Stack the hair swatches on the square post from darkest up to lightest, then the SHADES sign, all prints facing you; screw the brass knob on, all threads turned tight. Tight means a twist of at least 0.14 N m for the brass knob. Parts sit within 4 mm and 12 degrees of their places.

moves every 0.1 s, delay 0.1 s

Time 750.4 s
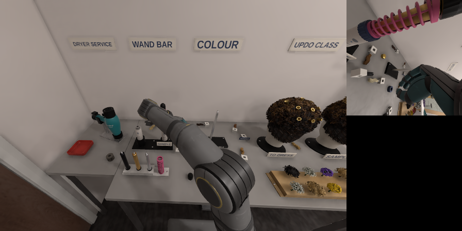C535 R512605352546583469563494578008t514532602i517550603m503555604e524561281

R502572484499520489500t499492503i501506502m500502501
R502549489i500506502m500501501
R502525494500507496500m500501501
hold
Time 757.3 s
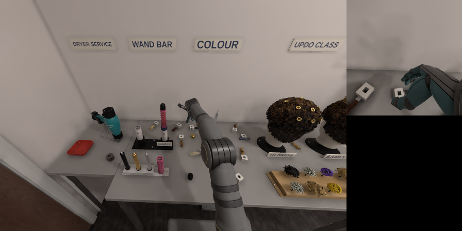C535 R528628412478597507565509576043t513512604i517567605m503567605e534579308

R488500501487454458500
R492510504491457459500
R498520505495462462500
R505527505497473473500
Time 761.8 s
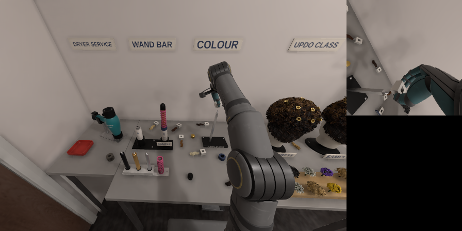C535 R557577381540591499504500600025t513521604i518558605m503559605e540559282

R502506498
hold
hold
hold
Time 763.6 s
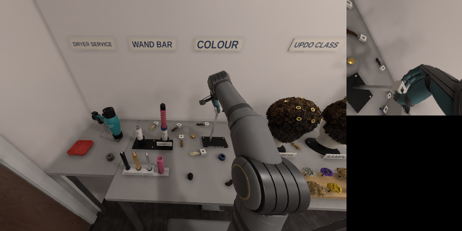C535 R557584379540591498504500600025t513521604i518558605m503559605e540558278

R500500501
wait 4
R501507500
R500515500
R500530500
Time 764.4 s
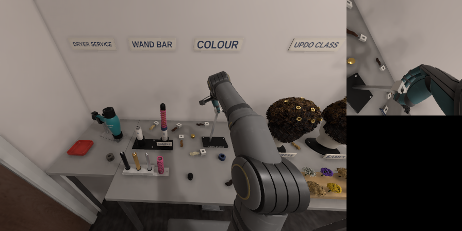C535 R557584379540591498504500600025t513521604i518558605m503559605e540558278

R500543500
R501555499
R500562499
R500566499
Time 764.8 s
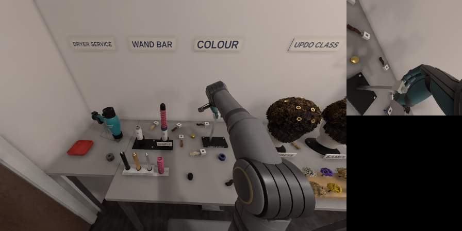C535 R557593380541591498504500600025t513521604i518558605m503559605e540558276

R500568499
R500568499
R500568499
R500567499
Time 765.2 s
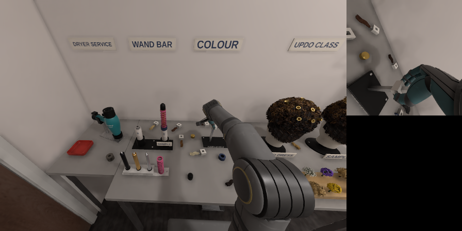C535 R557614379541591498504500600025t513521604i518558605m503559605e540558276

R500563499
R500553500
R500541499t500510498i499494499m501496499
R500526500t500503500i500498500m500499500
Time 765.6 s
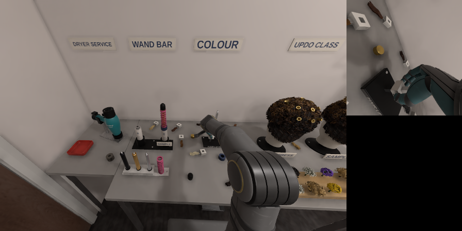C535 R557633379541591498504500600025t513521604i518558605m503559605e539559281

R500515499t500499500i500501500m500501500
Ri500501500m500501500
Rt500498500i500502500m500502500
Rt500497500i500502500m500502500
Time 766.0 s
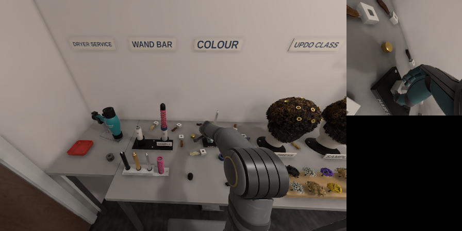C535 R557640379540591498504500600028t513519604i518560605m503560606e539560284

Rt500494500i500505500m500505500
Rt500494500i500505500
hold
Rt500499500i500499500m500499500
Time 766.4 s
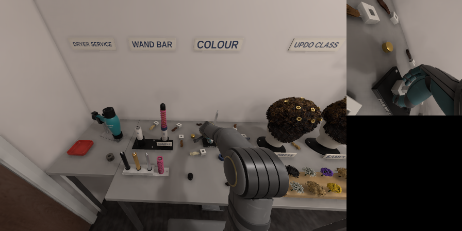C535 R557640379540591498504500600037t513515604i517565605m503565606e539560284

R496496501t500498500i500501500m500502500
R488489501
R477480501500502500500
R467473499500504500500
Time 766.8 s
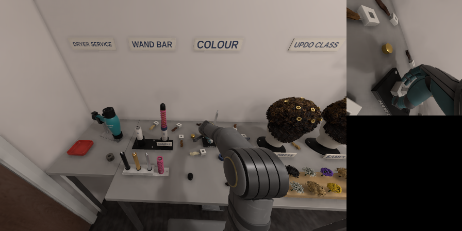C535 R555638379540591498504500600042t512512604i517566605m503567606e538560283

R462472490499516499500
R463476477499533498500
R474483463498548497500
R491489452499559497500
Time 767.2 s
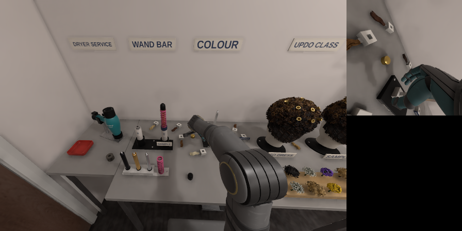C535 R544631376540591490522501597043t512512604i517567605m503567606e536560282

R511494446499564498500
R528496444499566499500
R540497444499566499500
R548497445499567500500e511502507
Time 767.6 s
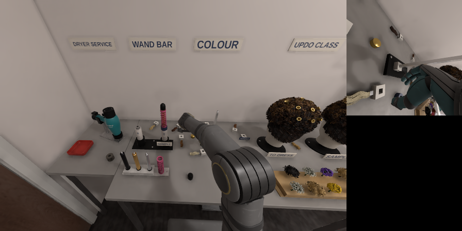C535 R546629359527590467576501565043t512512604i517567605m503567606e533560283

R553497445500567500500
R556496445501567500500
R558495447502567500500
R558495451502567499500
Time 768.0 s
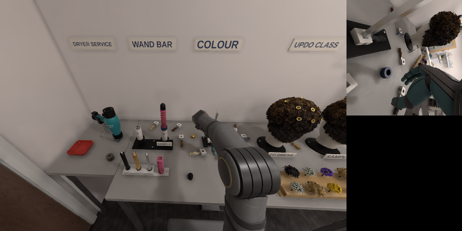C535 R560628343500591458600501502043t512512604i517567605m503567606e536561284

R557496457501567499500
R555498464500566499500
R547506470499562500500
R536518474499556500500
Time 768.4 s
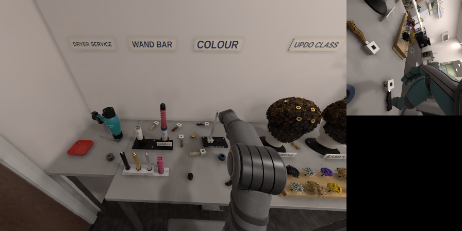C535 R576627330474592469578501438043t512512604i517567605m503567606e542562287

R521527479499542500500
R507531485499526500500
R499526491
R496518495
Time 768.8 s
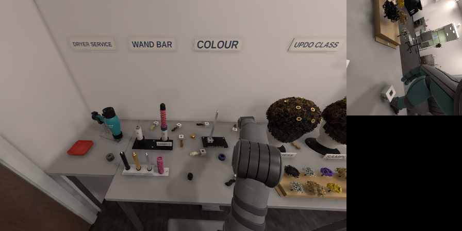C535 R579633325463591482545500411043t512512604i517567605m503567606e544563292

R497510498
hold
hold
hold
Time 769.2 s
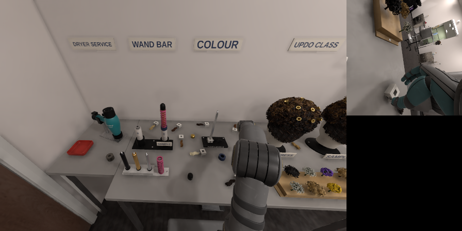C535 R578636324463591482543500410043t512512604i517567605m503567606e544564293

hold
R497505500
R495511500
R493515500
R493517499t500503500i500497500m500496500
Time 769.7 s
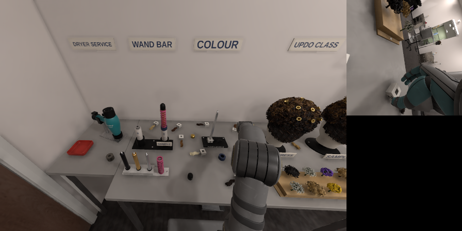C535 R577638324463591482543500410043t512512604i517567605m503567606e544564293

R494514498t500509500i500491500m500491500
R495511498t500512500i500488500m500487500
Rt500504500i500496500m500497500
Rt501505499i500497499m500498499
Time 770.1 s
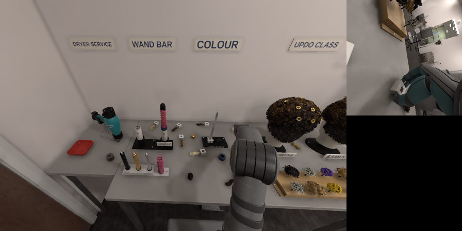C535 R575642324463591482543500410027t512519605i518558606m503559606e543564294

Rt501510497i500495498m500498498
Rt501514497i500492498m500495498
hold
Ri500491498
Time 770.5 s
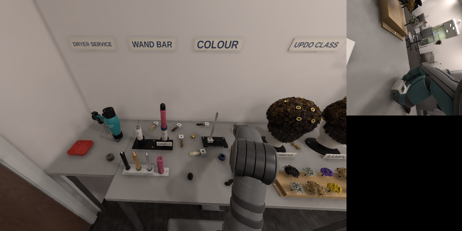C535 R575643324463591482543500410026t513520604i518558605m503559605e543564294

Rm501495499
hold
R501498500
R501486500
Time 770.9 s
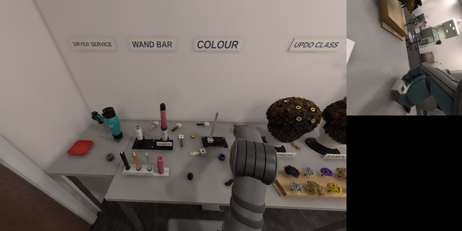C535 R575643324463591482543500410025t513520604i518558605m504559605e543564294

R500471501500498500500
R497452506501488500500
R493439512501475500500
R488435521501459500500
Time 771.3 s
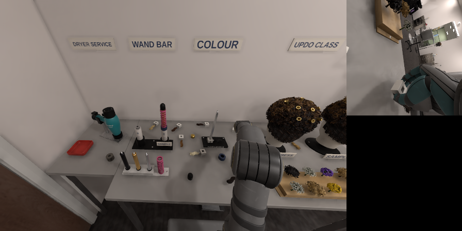C535 R575634324464591481548500412025t513520604i518558605m504559605e543563291

R483436529500446500500
R478438537499438501500
R476439544498435501500
R475438550497435501500
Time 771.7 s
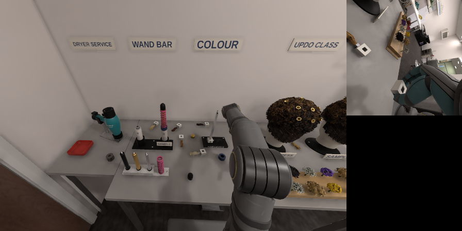C535 R574616332478591466586501449025t513520604i518558605m504559605e542561285

R476438556496435500500t502513497
R478436559497435500500
R480436560498434500500
R481436559499433500500
